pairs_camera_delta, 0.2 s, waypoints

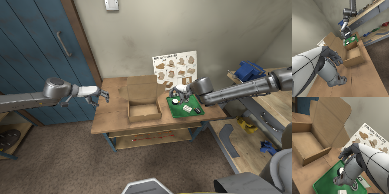R 203 17 740, -5 68 73, -50 -65 57, 65, tips 12 11 134, 26 91 135, 7 91 135, -11 43 71. L -266 33 657, 23 59 77, -86 50 -12, 46, tips 14 -20 134, 26 -82 135, 7 -82 135, -11 -43 72. Base. Head -9 46. Camera 671, 0 -69 -72

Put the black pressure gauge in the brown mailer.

R: position x=+7 y=-7 z=+18 rotation rx=-0.1 ry=+10.1 rz=+9.7 grip=+1 thumb thumb_x=+0 thumb_y=+0 thumb_z=+0 index index_x=+0 index_y=+0 index_z=+0 middle middle_x=+0 middle_y=+0 middle_z=+0 ring ring_x=+0 ring_y=+0 ring_z=-1 | L: position x=+0 y=+0 z=+0 grip=+1 thumb thumb_x=+0 thumb_y=+0 thumb_z=+0 index index_x=+0 index_y=+0 index_z=+0 middle middle_x=+0 middle_y=+0 middle_z=+0 ring ring_x=+0 ring_y=+0 ring_z=+0
